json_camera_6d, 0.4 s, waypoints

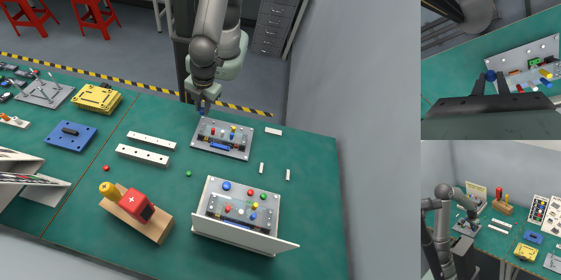R -28 -110 715, -4 56 83, 86 44 -25, 25. Base. Camera 1440, 4 -56 -83
{"arm": {"position": [-0.028, -0.110, 0.715], "rotation": [0.503, -0.702, 0.504, 0.863, 0.438, -0.252], "gripper": 0.025}, "base": [0.000, 0.000, 0.000]}

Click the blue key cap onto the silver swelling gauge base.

{"arm": {"position": [0.013, -0.089, 0.742], "rotation": [0.503, -0.704, 0.501, 0.863, 0.436, -0.254], "gripper": 0.022}, "base": [0.000, 0.000, 0.000]}
